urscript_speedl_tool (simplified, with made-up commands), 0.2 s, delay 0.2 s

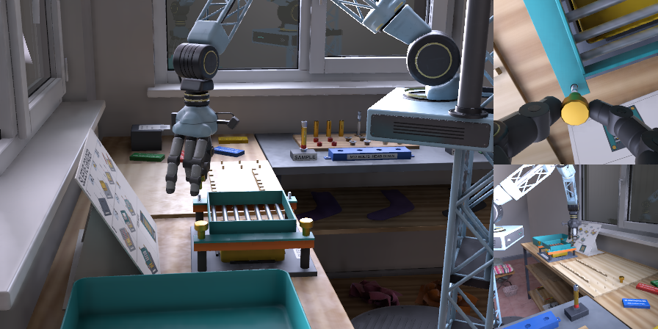R -116 475 1555, 0 100 0, -31 0 -95, 24, tips 0 -25 175, 30 95 176, 0 22 178, -30 95 176. Base. Camera 627, 0 28 96, 100 0 0

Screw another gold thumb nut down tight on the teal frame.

speedl(in_tool([0.003, -0.004, 0.021, 0.02, 0.00, 0.00]), a=5)
rq_move(240)
set_thumb([0.000, 0.000, 0.000])
set_index([0.000, 0.000, 0.000])
set_middle([0.000, 0.000, 0.000])
set_ring([0.000, 0.000, 0.000])
set_base([0.000, 0.000, 0.00])
